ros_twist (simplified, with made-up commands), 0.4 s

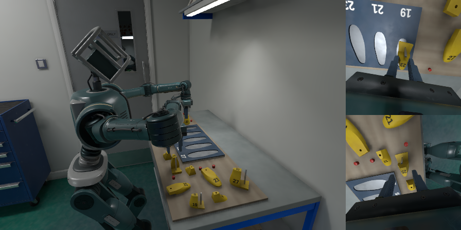R 340 -175 117, 0 0 -100, -100 0 0, 46. L 523 225 116, 0 0 -100, 13 99 0, 26. Base. Camera 161 -929 579, 22 91 -35, 97 -24 -4

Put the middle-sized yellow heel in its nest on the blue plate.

right_twist: {linear: {x: 0.000, y: 0.000, z: 0.000}, angular: {x: 0.00, y: 0.00, z: 0.00}}
right_gripper: {position: 0.046}
left_twist: {linear: {x: 0.083, y: -0.267, z: 0.008}, angular: {x: 0.00, y: 0.00, z: 0.22}}
left_gripper: {position: 0.015}
cmd_vel: {linear: {x: 0.000, y: 0.000}, angular: {z: 0.000}}
